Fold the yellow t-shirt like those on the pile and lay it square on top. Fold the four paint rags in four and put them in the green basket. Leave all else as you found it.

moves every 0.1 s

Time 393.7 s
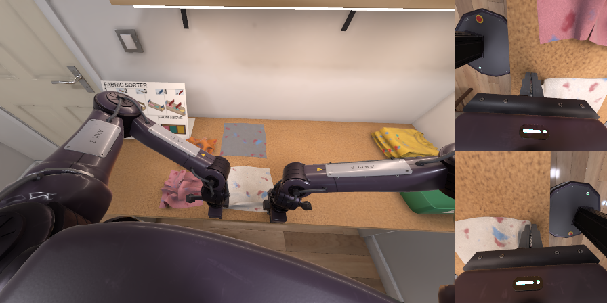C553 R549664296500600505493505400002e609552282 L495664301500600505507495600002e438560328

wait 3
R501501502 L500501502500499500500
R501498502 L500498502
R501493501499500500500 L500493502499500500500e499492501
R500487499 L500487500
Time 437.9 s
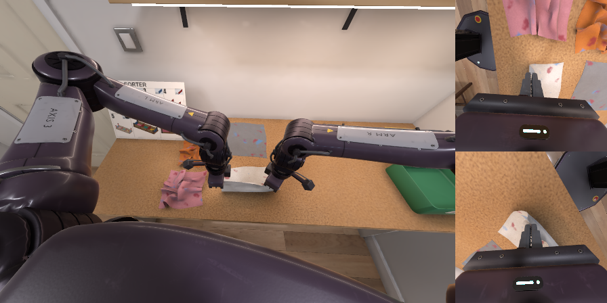C553 R549640315502600504438505422002e608543282 L497636317500600505506495600002e431538326

hold
hold
R501500499500501500500
hold
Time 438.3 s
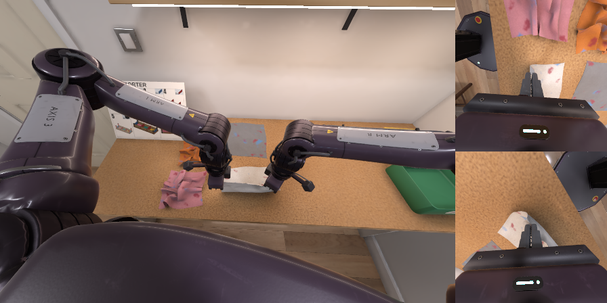C553 R549640314502600504437504422002e609543282 L497637316500600505506495600002e431537326

hold
hold
L500499499
hold
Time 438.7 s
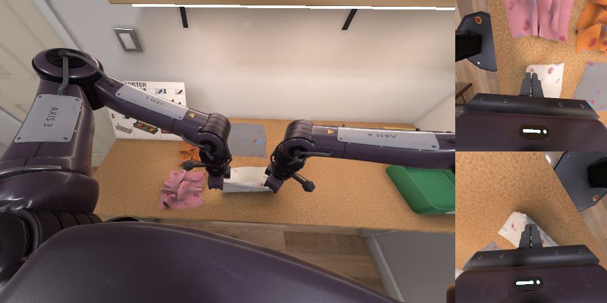C553 R550640314503600504437505422002e609543282 L497637316500600505506495600002e431538326

hold
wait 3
R500500501 L500499500
R500500503 L500499502
R500499506 L500500505499500500500
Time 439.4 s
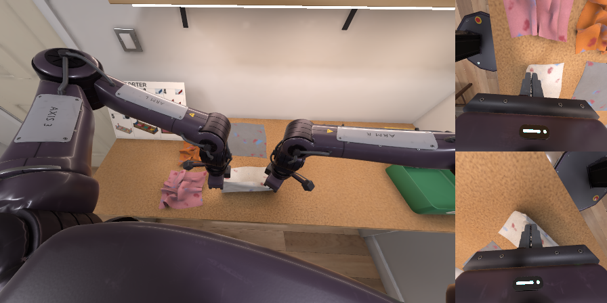C553 R550640315503600504437505422002e608543282 L497636317500600505506495600002e431537326

R500499509499500501500 L501500508498500500500
R501501513498500502500 L501501511498500500500
R501502515497500502500 L502501514497500500500
R501503517497500502500 L502502516496500500500
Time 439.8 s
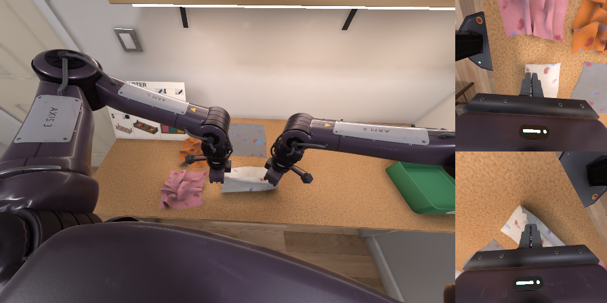C553 R550641321500600501437501422002e607544283 L497637322500600501506499600002e431538326

R502503518497500503500 L501504518496500500500
R502504518497500503500e490501507 L501505517497500500500
R501505517498500502500 L502505516497500500500
R501507516499500502500 L501508515496500500500
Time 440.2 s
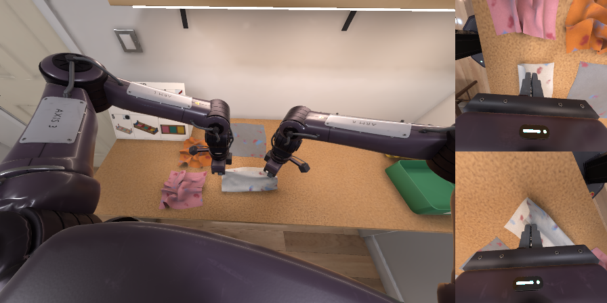C553 R551644329496600496437495422002e603545286 L498640330500600495506505600002e432540327

R502510515498500502500 L501512515497500500500
R502511515 L501514516497500500500
R501512514499500501500 L501516514497500500500
R501513512499500501500 L501516512497500500500
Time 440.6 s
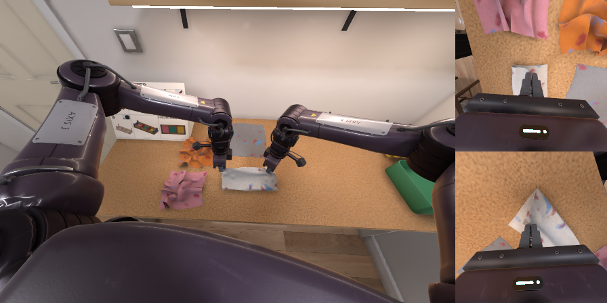C553 R551649336494600493438491422002e599548289 L499646337499599489506511599002e435544328

R500513510499500501500 L501516510497500500500
R500513508499500501500 L501517509498500500500
R501514507499500501500 L500518507498500500500
R501513506499500501500 L500516505
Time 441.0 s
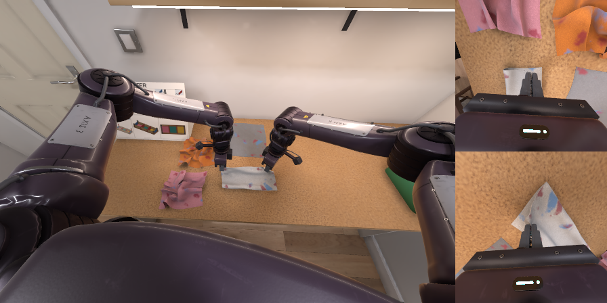C553 R552655341492599491438488422002e594553291 L499654342499599485506515599002e440548328

R501512504499501501500 L500515504499500500500e512506502
R500510503499501501500 L500512503e511505502
R500508501 L500509502
R500504500 L500507500499500500500
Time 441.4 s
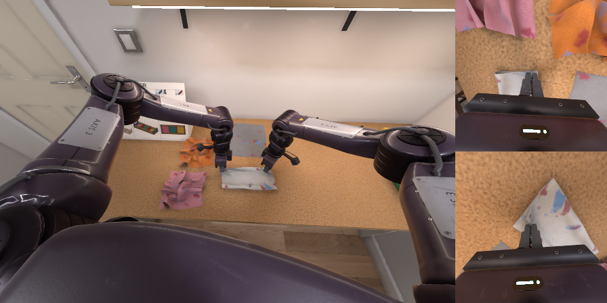C553 R552660343491599490438486423002e591556292 L499661344499599484506516598002e443551329

R500503499 L500504499
L500501499
hold
hold
R500499499499500500510 L500501499500500500510
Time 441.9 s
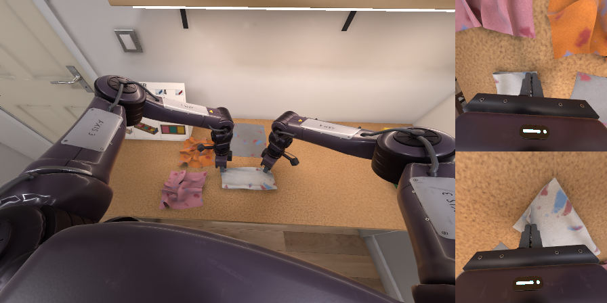C553 R552661343491599490438487423002e590557293 L499661344499598483507517598002e444552329

R500499499499500500509 L500500499500500500509
hold
hold
hold
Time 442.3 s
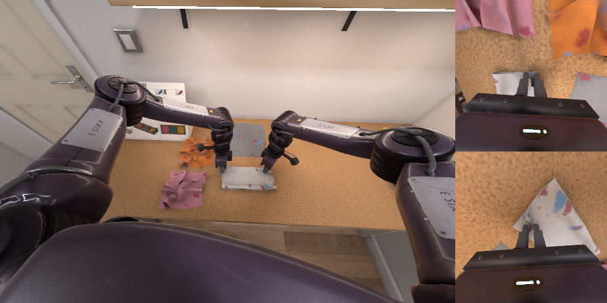C553 R552661343491599489438486423011e590557293 L499662344499598482507518598011e444552329

hold
R500499499501500501511 L500500499500500501511
hold
R501499498500500500500 L500499499
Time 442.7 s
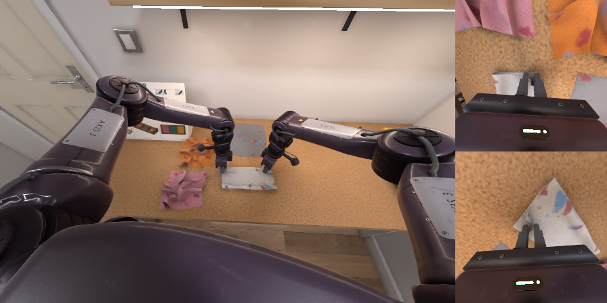C553 R552661343490599490438486423011e590557292 L499662344498598482506518598011e444552329

hold
hold
hold
hold
hold
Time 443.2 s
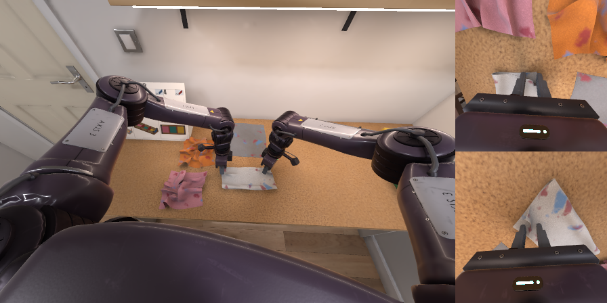C553 R552661343491599489438486423022e590557292 L499662344498598482506518598022e444552329

R500498499 L500498499501500499500
R500496498501500499500 L500496499
R499492497502501499500 L499492499502500500500
R499489497502503498503 L499489499504500500503
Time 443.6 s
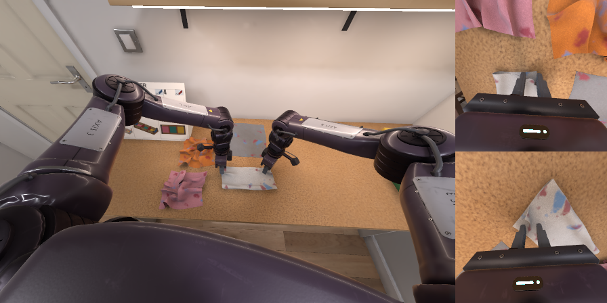C553 R552660342492599491437488423022e592556292 L499660344499599484507516598022e443551329

R499486497502504498500 L500486499504500500500
R500484497503504498504 L500484499504500500504
R500485496503503498500 L499485499504500500500
R499487497502503498500 L499488499504500500500
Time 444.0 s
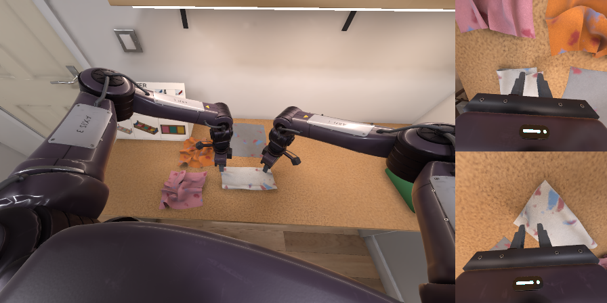C553 R551654342494600495433492426025e595552291 L499655344499599490507510599025e439547328

R500491498 L499492498
R500495498501501499500 L500495499501500500500
hold
hold
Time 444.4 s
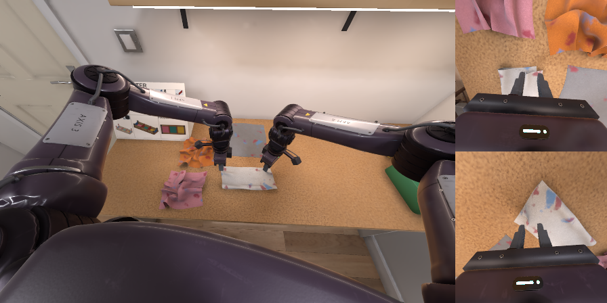C553 R551651341496600497431495428026e596551290 L499652344499600493507507600026e438546328

L500499499
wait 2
R499499498e496497503 L500499499501501500500
R497499496500501500500 L500499499501502499500
R494498494501503501500 L499499500500504499500
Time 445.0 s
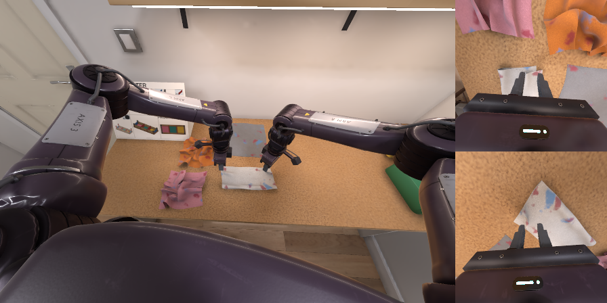C553 R551651341496600497430495428026e595550291 L499651344500600493508507599026e437545328

R492498493501504501500 L499498501500506499500
R490497491501504502500 L500498501500509498500
R488497489502505502500 L499498501500511498503
R485497487502506502500 L499497501500513498500e503495500
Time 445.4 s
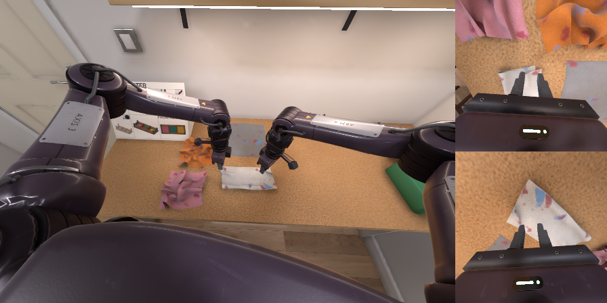C553 R546650337494600499426495433026e598550289 L498651345502600493521507598026e437545328

R484497487502507502500 L499497502500514497500
R484498487503508502500 L500498502500514497500
R483498488503507502500 L499499501500514497500
R483499488502507502500 L500498500500514497500
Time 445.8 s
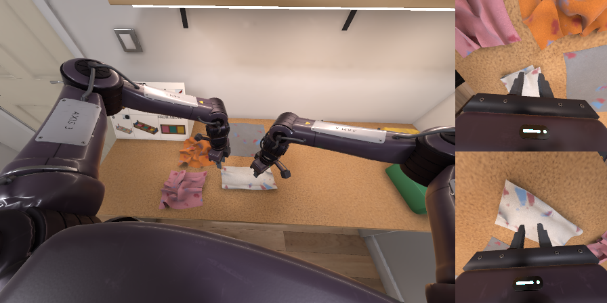C553 R539649332491599504419495441026e600552288 L498650346504600492542505591029e436543328

R483499489502507503500 L500498500500514497500
R483498490503507503500 L500499500500514497500
R483499491503507502500 L500499500501514497503
R483499492502507502500 L500499500501515497500
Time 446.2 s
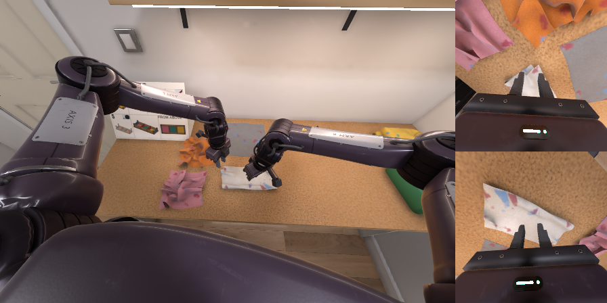C553 R531649328488599509413494451026e600555288 L498650347507599491561503579029e435541327

R482499493502507502500 L500499499500515497500e503496500
R482500494502508502500e493503504 L500499499499514497500
R483500494502508501500 L500499499499514498504
R484500495502508499500 L500500499499514498500
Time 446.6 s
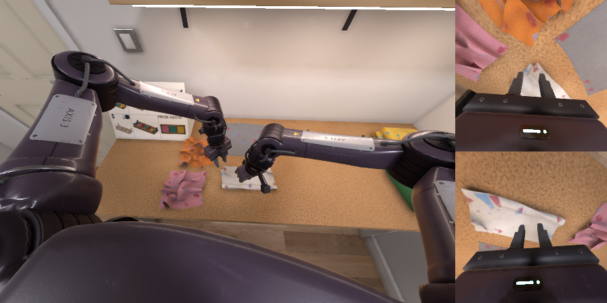C553 R523649326487598514408493461026e597556290 L498650347509599488577500563033e435539327

R483502495502508498500 L501502498499514498500
R482503496502508498500 L501502498499515499500e507504502
R483503496502507498500 L502503497499515499500
R483504496502508498500 L502504496499514499500e508508502
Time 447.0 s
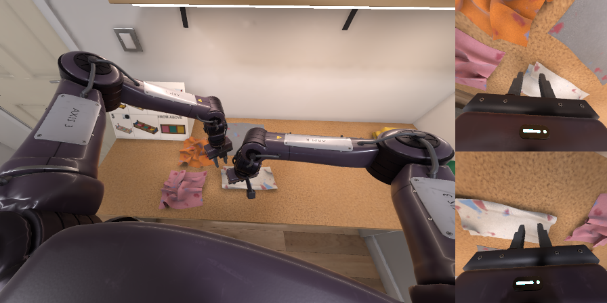C553 R515650325492598518404497472026e588559293 L499651346508598484590499544033e438540328

R483505497502508498500 L502505496499514499503e507511502
R483506497502508498500 L502505496498514498500
R483507497502508498500 L502505496498514498500
R484507498502507499500 L502505495499513499500
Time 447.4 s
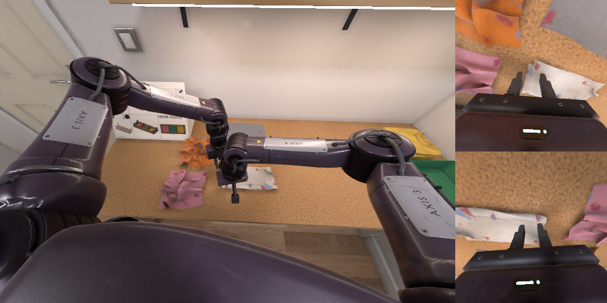C553 R508653324498598521401501485026e578562296 L500653345507598480597498523036e440543328

R487506498501506499500 L502505495499512499500
R490505498501505499500 L503504496499509499500
R491503499501504499500 L502503497500507499500
R494502499501503499500 L501502498500505500500e503507502
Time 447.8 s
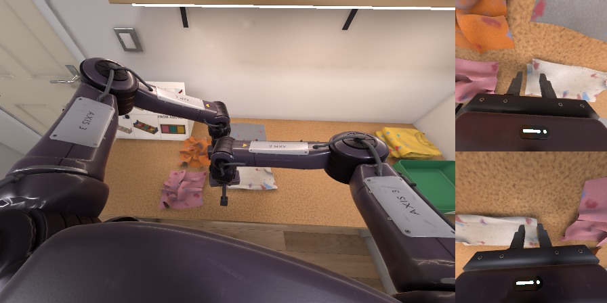C553 R502655324501597522400503493026e570564297 L500655344505597478600497509036e443543329

R497501499 L501501498500503500500e501509501
hold
hold
hold
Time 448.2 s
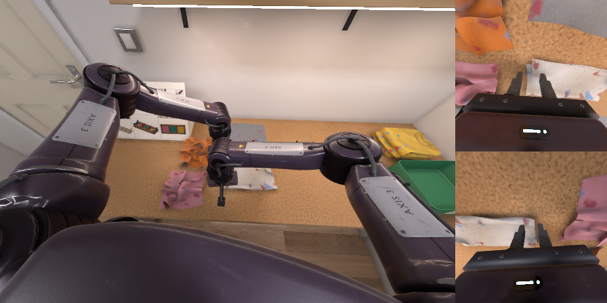C553 R501656324502597523400503494026e569565297 L500656344505597478600496506036e443545329

hold
R500500499 L500500498
R500502499 L500502499
R501505499 L501504499
